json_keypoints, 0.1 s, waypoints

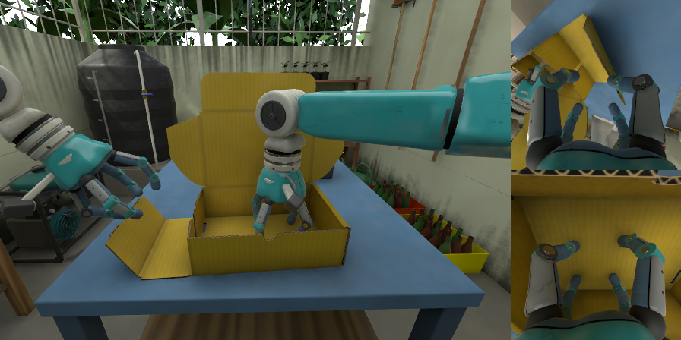R 520 -43 16, 0 1 -100, 64 77 1, 64, tips 0 -38 123, 48 0 124, 0 39 123, -43 0 123. L 496 199 90, 25 -55 -80, -34 72 -60, 55, tips 0 30 121, 39 0 123, 0 -38 123, -39 0 123. Base. Head 0 22. Camera 167 0 278, 93 0 -37, 0 -100 0
{"right": {"points": [519.3, -43.4, 135.5, 493.0, -74.9, 15.2, 546.2, -10.2, 15.9], "thumb": [0.0, -38.3, 123.2], "index": [47.7, 0.0, 123.8], "middle": [0.0, 38.8, 123.1], "ring": [-43.0, 0.0, 123.3]}, "left": {"points": [466.5, 264.3, 186.2, 483.2, 225.8, 67.7, 509.0, 171.6, 112.7], "thumb": [0.0, 30.0, 120.7], "index": [38.8, 0.0, 123.1], "middle": [0.0, -38.5, 123.3], "ring": [-38.6, 0.0, 123.3]}, "base": [0.0, 0.0, 0.000], "head": [0.001, 0.385]}

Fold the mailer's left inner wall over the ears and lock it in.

{"right": {"points": [517.9, -42.4, 123.7, 492.1, -75.3, 3.6, 545.7, -10.7, 3.7], "thumb": [0.0, -38.5, 123.2], "index": [40.1, 0.0, 124.9], "middle": [0.0, 39.3, 123.1], "ring": [-35.5, 0.0, 123.2]}, "left": {"points": [464.3, 303.0, 175.4, 479.7, 265.0, 55.5, 507.8, 206.9, 105.2], "thumb": [0.0, 37.5, 123.0], "index": [38.9, 0.0, 123.0], "middle": [0.0, -38.5, 123.1], "ring": [-38.0, 0.0, 122.8]}, "head": [-0.002, 0.386]}
